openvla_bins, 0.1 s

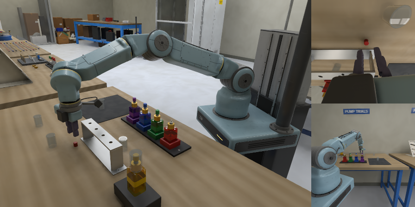R -275 98 743, -2 92 40, -78 -26 57, 24. Base. Camera 448, 2 -92 -40

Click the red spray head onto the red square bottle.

128 132 129 129 130 129 86 128 128 128
